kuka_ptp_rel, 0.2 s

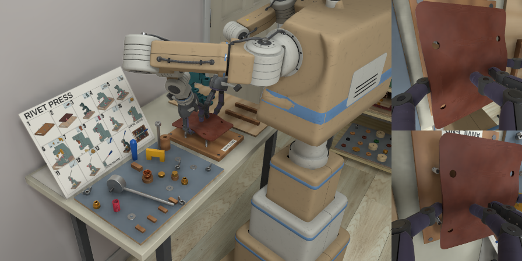R joints 86 -8 -113 69 -44 13 72, 375 82 90, -7 42 -91, -15 89 42, 35, tips 0 -27 146, 0 25 147. L joints 94 41 -124 111 -35 -2 -105, 361 171 91, 7 -42 -90, 15 -89 43, 37, tips 0 27 146, 0 -26 147. Torso joints 560. Base. Camera -478 982 853, 60 -57 -56, -69 -72 0

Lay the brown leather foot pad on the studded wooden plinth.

R: GRIP(34.6)
L: GRIP(35.1)
